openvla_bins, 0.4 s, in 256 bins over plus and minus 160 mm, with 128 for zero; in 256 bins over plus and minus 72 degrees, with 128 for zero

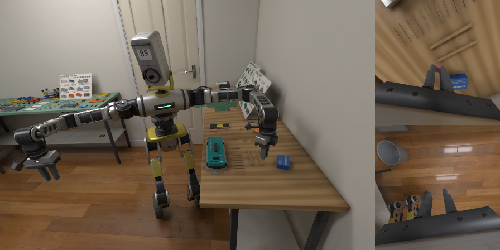R -576 224 770, 9 88 47, -99 11 -3, 27. L 359 141 846, 9 88 46, 74 -37 57, 13. Base. Camera 612, -9 -88 -46

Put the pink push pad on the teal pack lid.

128 128 128 128 128 128 62 56 105 139 125 95 111 0 128 128 128
